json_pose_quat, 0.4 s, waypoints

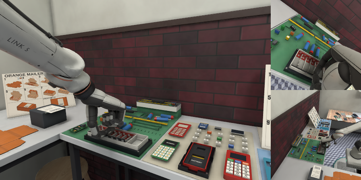R 506 122 30, 0 -1 -100, 99 -12 0, 0, tips 24 57 155, 26 76 157, 10 64 89, -15 61 79, -31 59 72. Base. Camera 97 -271 309, 83 53 -20, 53 -85 -3
{"arm": {"position": [0.506, 0.122, 0.030], "rotation": [0.006, 0.750, 0.662, -0.004], "gripper": 0.000, "thumb": [0.024, 0.057, 0.155], "index": [0.026, 0.076, 0.157], "middle": [0.010, 0.064, 0.089], "ring": [-0.015, 0.061, 0.079], "little": [-0.031, 0.059, 0.072]}, "base": [0.000, 0.000, 0.000]}

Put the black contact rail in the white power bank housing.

{"arm": {"position": [0.507, 0.122, 0.027], "rotation": [0.007, 0.750, 0.662, -0.005], "thumb": [0.024, 0.055, 0.155], "index": [0.026, 0.077, 0.157]}}
